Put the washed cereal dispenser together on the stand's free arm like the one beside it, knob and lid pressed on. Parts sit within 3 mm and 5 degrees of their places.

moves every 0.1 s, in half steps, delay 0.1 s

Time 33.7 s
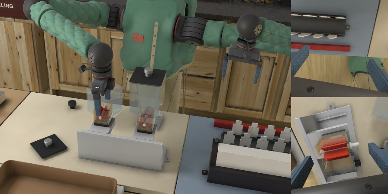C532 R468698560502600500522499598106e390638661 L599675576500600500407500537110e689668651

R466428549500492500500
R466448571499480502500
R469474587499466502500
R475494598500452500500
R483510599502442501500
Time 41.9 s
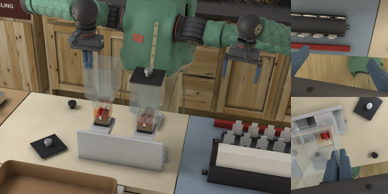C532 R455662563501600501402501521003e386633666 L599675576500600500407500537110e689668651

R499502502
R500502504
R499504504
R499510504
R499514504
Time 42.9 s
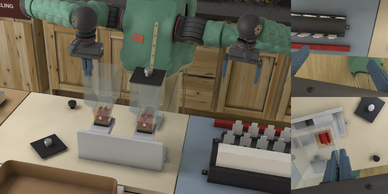C532 R455669561501600501402501521003e385636665 L599675576500600500407500537110e689668651

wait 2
R499498504500500500540
R499498504500500500540
R500496504498500499540
R499496504498500499540
R499498502500500500530
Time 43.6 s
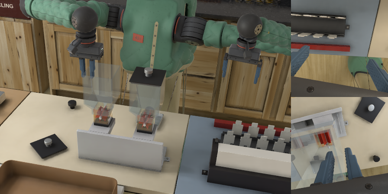C532 R455669561501600500402501521033e385636665 L599675576500600500407500537110e689668651

R499498502
hold
hold
R499488504
R499474504
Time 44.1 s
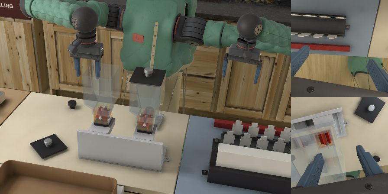C532 R455669561500600500402500521063e385636665 L599675576500600500407500537110e689668651

R499454504
R498432506e529472492
R492430521503502499500
R482450547505504498500
R467474575510506497500e469480535
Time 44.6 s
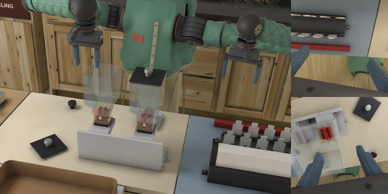C532 R455656563501600501402501522063e387630667 L599675576500600500407500537110e689668651

R457488595512506496500e456470554
R455502605517508496500e449488553
R461522603517508494500e444516545
R463544597519508495500e444532539
R464560587519508495500e448538534
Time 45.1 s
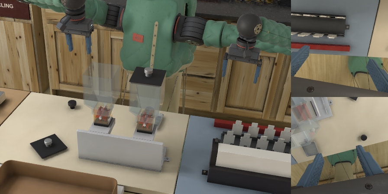C532 R444657589505599514404501529063e369628685 L599675576500600500407500537110e689668651

R467574580522510493500
R472580573523510492500
R475586570523510492500e457558522
R477588564521510491500e462554520
R480590559521512491500e465556519
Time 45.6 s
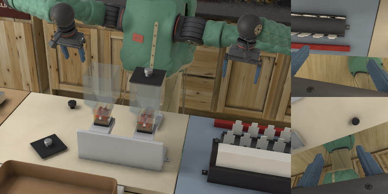C532 R436676607512595530407501536063e357638693 L599675576500600500407500537110e689668651

R481592555521512491500e468560516
R482592553521510491500e471562515
R482592551519508490500e473562515
R483594549516508491500e475562516
R484596547516510491500e476562517
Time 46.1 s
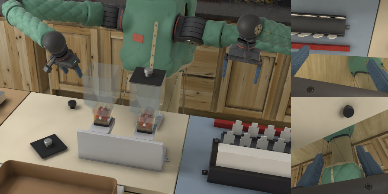C532 R431701621524586545411500545063e347653701 L599675576500600500407500537110e689668651

R485590544514508491500e478560517
R485590544514508492500e481558516
R486582537511506494500e488548510
R489570528508504495500
R493550519506504496500
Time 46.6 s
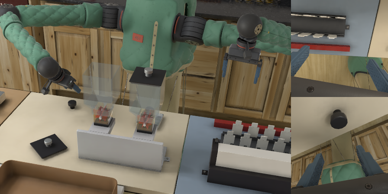C532 R427729633534576555415500552063e340669708 L599675576500600500407500537110e689668651

R496534511
R498516506
R499504504500500500500
R499498502
hold
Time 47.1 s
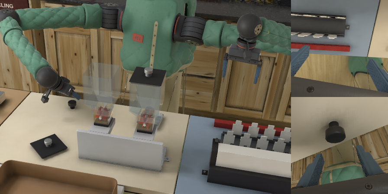C532 R426735635536575556416500554063e339673709 L599675576500600500407500537110e689668651

hold
hold
hold
R500498500
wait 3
R499504502
R499514502
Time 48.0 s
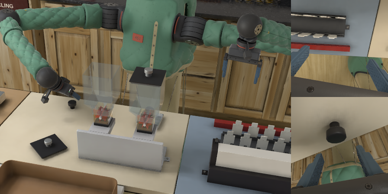C532 R426735634536575556416500554063e339673709 L599675576500600500407500537110e689668651

R499528502
R499536502e506516485
R499536502e506516485
R499530502e505518487
R499522504e504512489
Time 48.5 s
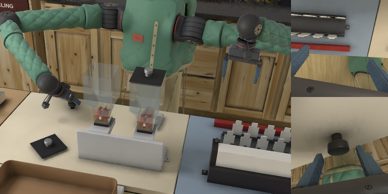C532 R426743634536574556416500554063e340676708 L599675576500600500407500537110e689668651

R499512504
R499504502
hold
hold
hold
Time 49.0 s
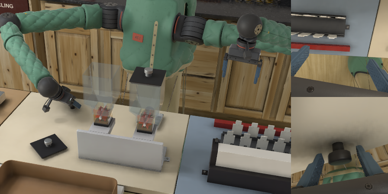C532 R426747634536574556416500554063e340677707 L599675576500600500407500537110e689668651

R499496502500500500460
R499496504500500500460
R499498504500500500460
R499498502500500500460
R499498502500500500461
hold
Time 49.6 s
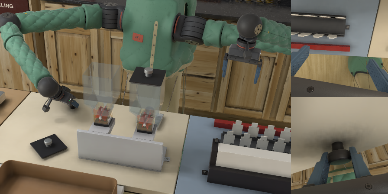C532 R426747634536574556416500554038e340677707 L599675576500600500407500537110e689668651

R499492502
R499480502497500501500
R504464495490498505500
R513452483478494513500
R525450469466490521500
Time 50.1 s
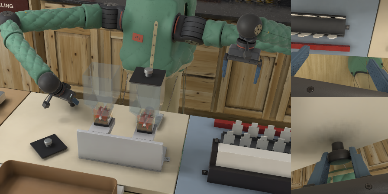C532 R427742633533578553415500553037e340675708 L599675576500600500407500537110e689668651

R537454454456488526500e524444466
R543460444449486527500e531442458
R544466442446486529500e530448460
R544472442445486526500e530458462
R543474444444486523500e528462466
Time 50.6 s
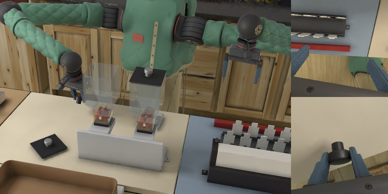C532 R438731619506599515409500542037e345660701 L599675576500600500407500537110e689668651

R543478444444488523500
R545476440442488523500
R546476441443486521500
R552474438442486518500
R556472434440486518500
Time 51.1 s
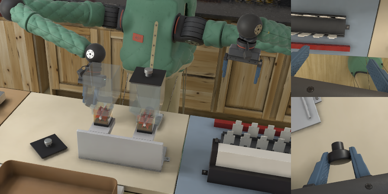C532 R451725603488592462405500530037e353651692 L599675576500600500407500537110e689668651

R561470431442486516500e544500442
R564468428453488512500e550498438
R565470431469492507500
R553476441484498502500
R538482452
